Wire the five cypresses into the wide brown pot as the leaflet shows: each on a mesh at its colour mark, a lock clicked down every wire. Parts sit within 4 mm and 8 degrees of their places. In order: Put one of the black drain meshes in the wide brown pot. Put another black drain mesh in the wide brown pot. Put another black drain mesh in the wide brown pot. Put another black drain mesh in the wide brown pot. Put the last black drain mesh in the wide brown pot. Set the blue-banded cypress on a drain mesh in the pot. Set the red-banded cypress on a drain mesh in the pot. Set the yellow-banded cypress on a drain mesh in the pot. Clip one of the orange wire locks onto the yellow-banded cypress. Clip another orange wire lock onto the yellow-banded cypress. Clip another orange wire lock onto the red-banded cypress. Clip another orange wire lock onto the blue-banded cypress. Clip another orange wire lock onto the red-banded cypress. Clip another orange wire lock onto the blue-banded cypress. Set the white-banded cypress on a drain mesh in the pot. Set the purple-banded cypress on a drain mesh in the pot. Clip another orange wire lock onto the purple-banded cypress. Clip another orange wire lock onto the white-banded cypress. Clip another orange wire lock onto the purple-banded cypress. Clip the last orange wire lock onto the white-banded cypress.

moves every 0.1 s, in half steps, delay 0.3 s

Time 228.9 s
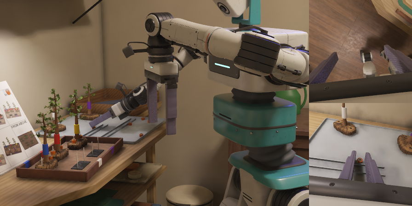C512 R431636790418550528532500595025e543554783 L505587580500600500466500594128e556533527

hold
R500498500500500500475
hold
hold
hold
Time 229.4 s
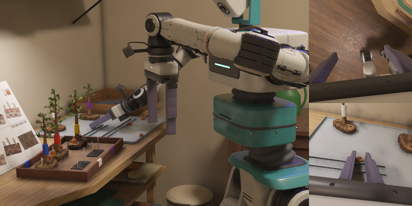C512 R431637790418550528532500595025e541553782 L505587580500600500466500594128e556533527

hold
hold
R504478495
R510456484
R521452453
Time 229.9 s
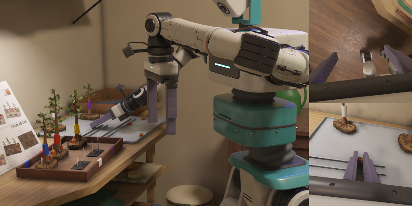C512 R431637790418550528532500595014e541553782 L505587580500600500466500594128e556533527

R527458425500502500500
R526470410500504500500
R522480403500504500500
R520486400501504502500
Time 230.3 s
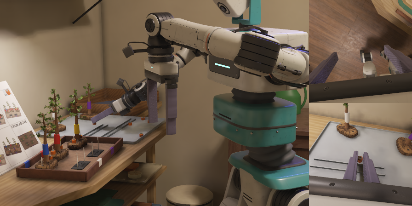C512 R433630785418550528532500595014e546551783 L505587580500600500466500594128e556533527

R518490400500504500500
R514492401500504500500
R511492400500506500500
R508494399500506500500
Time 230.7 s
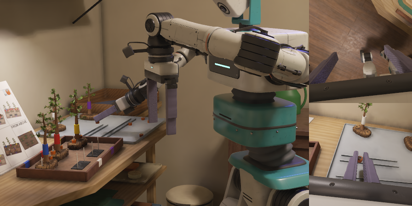C512 R439624764419550531535500594014e544550783 L505587580500600500466500594128e556533527

R506494398500506500500
R502494400e391514442
R498492400500504500500e392510430
R493490400500506500500
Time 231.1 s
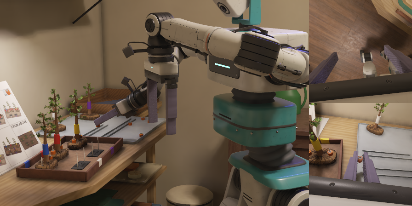C512 R442622742420550533539500592014e526553778 L505587580500600500466500594128e556533527

R492492398500506500500
R490494397500504500500
R486494399500504500500
R482492399500504500500e440512398
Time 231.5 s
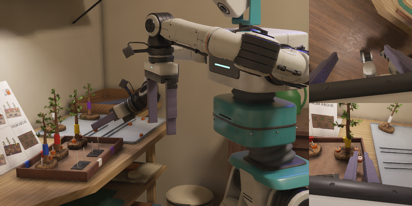C512 R442621719421550537542500591014e502557763 L505587580500600500466500594128e556534527

R480492400498504501500e451510392
R475492400498504501500e462510400
R472494402500504500500e471510400
R468492404500504500500
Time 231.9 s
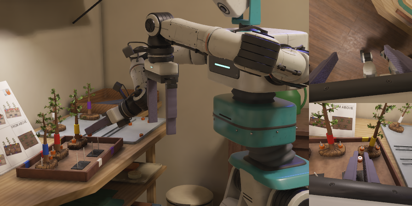C512 R439619696423550540546499589014e486561740 L505587580500600500466500594128e556533527

R464492404500504500500
R460494406498504501500
R457494408498502501500
R449496409498502501500e507498404
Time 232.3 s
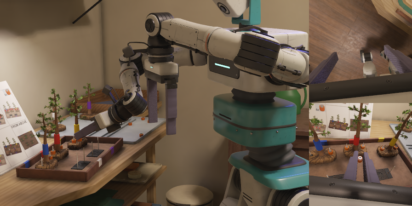C512 R433617675425549543550500587014e479563717 L505587580500600500466500594128e556533527

R443500417e512496406
R435506435500500500500e518502421
R431514457e520510438
R443516485e512508471
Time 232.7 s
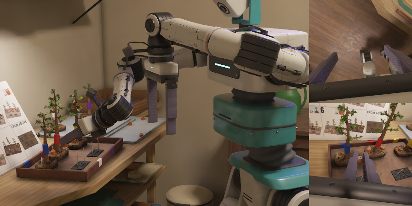C512 R423617654427550547553500585014e480564695 L505587580500600500466500594128e556533527

R461514507
R479508511
R491502505
R498500501
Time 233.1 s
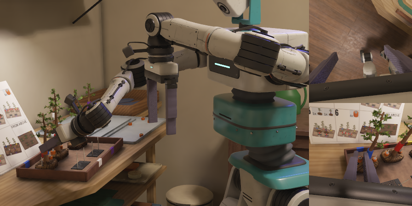C512 R410619644428550547554499584014e484565680 L505587580500600500466500594128e556533527

hold
hold
R500504500
R500508500
R500516500
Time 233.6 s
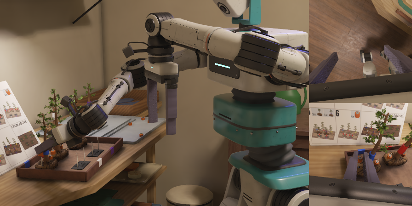C512 R407620645427550546553500585014e483566681 L505587580500600500466500594128e556533527

R500524500
R499534498
R499550498
R504562498
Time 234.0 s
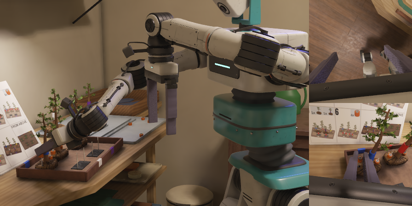C512 R407622645427550547554500584014e484567680 L505587580500600500466500594128e556533527

R501550502
R502532499
R502540499
R504546498
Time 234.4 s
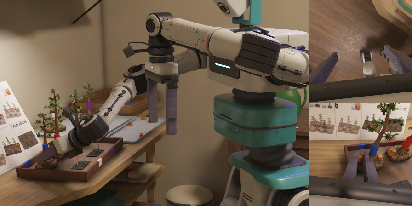C512 R407629645427549547553500584014e486572678 L505588580500600500466500594128e556534527

R504548498
R502540499
R503532501
R501518502
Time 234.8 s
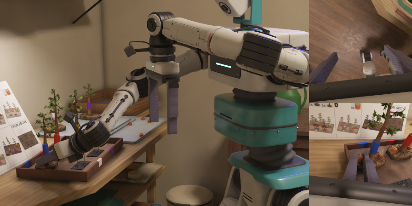C512 R407630645425545548554501584015e487574676 L506587580499600500466500594128e556533527

R501502502e489484513
R499496503
R498492501
R498490501
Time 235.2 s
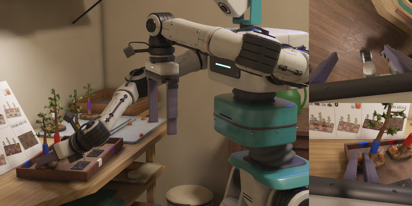C512 R407630645425547547554500584014e487573677 L505587580500600500466500594128e556534527

hold
hold
R499494503501500502510
R499498503502500504506
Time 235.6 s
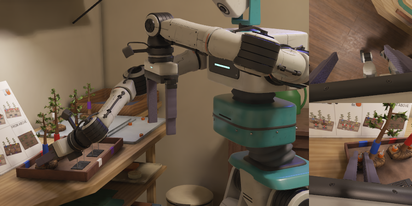C512 R407630645427550546553500585014e486571678 L505587580500600500466500594128e556534527

hold
hold
hold
R504506498499500498500
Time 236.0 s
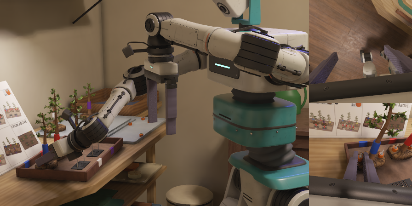C512 R407630645427550546553500585014e486571679 L505587580500600500466500594128e556533527

hold
hold
hold
hold
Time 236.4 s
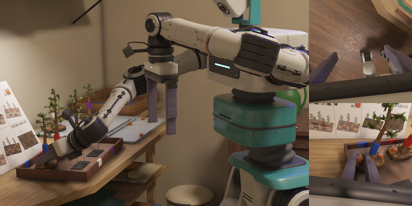C512 R407630645427550547554500584020e486571679 L505587580500600500466500594128e556533527

R520486490
R540468486500500500513
R560454503
R574450529500502500500
R574454556500506500500e477474568
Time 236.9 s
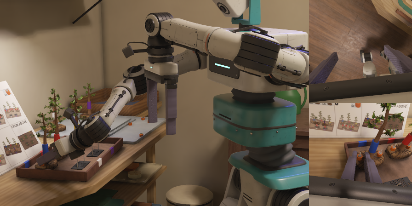C512 R410628644427550546553500585020e485571679 L505587580500600500466500594128e556533527

R567462573499508498500e480476571
R561466583501508497500e484470578
R556470590501508497500e487448570
R550474596501508497500e491434570
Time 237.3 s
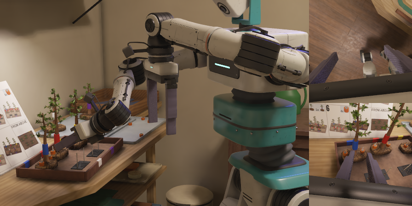C512 R426618652427550547555501584033e481566690 L505587580500600500466500594128e556533527

R543478601499508498500e497434569
R535482603499510498500e505432571
R530484606501510497500e512428571
R522486608501508497500e520440578
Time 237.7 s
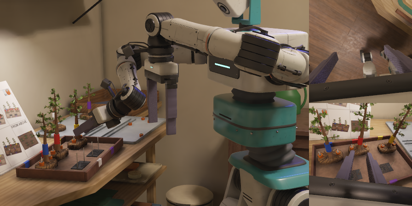C512 R438611671430551549558501582033e478555707 L505587580500600500466500594128e556533527

R517488611499508498500e528464594
R510494612498510496500e536486601
R502496609
R497496607501506497500
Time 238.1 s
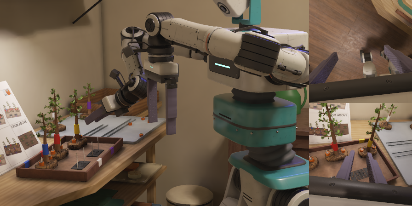C512 R443608695433552552562501579033e480541724 L505587580500600500466500594128e556533527

R493496607499508498500
R485498607499508498500
R478502606500506500500e575534585
R470504603500506500500e573540571
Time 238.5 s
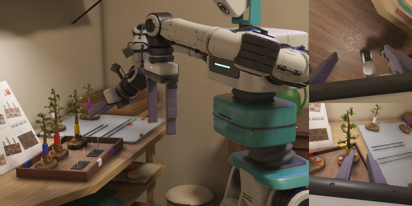C512 R444607719437554555566500575033e491540748 L505587580500600500466500594128e556533527

R464504600499506498500e563534553
R452504595500506500500e546520532
R441506587500506500500
R429508575499506498500
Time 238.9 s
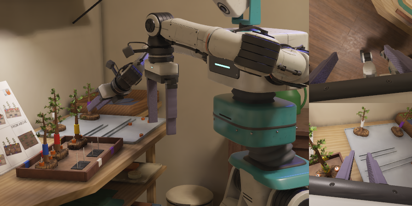C512 R438607742440556558570500572033e507546767 L505587580500600500466500594128e556534527

R419512565497506499500
R409516551498506501500
R408520543500504500500
R414528538e449496459
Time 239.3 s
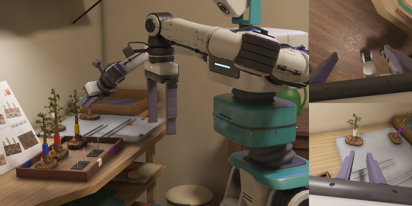C512 R424609761444557560573500568033e513549771 L505587580500600500466500594128e556533527

R424534537498500501500e455500460
R446532530e466504468
R468524521
R486514507
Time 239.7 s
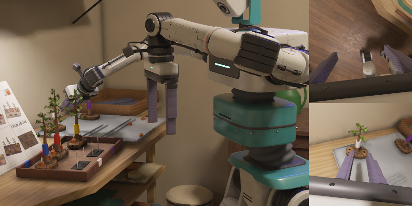C512 R405614772446557562575499566033e504548764 L505587580500600500466500594128e556533527

hold
hold
hold
hold
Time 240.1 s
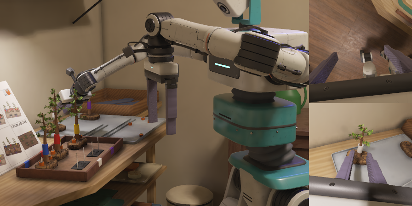C512 R399619776446557562575500566033e499549760 L505587580500600500466500594128e556533527

hold
R496504505
R489510510500502500500
R481518519500504500500
R476524528
R474528532500502500500
